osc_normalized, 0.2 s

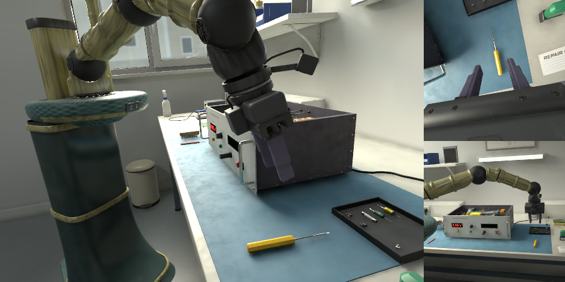R 748 -173 154, 23 21 -95, 66 -75 0, 46. Camera 855 -537 307, -51 82 -27, 86 51 -8

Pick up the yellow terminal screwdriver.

[0.008, -0.001, -0.193, -0.002, 0.009, 0.002, 0.21]
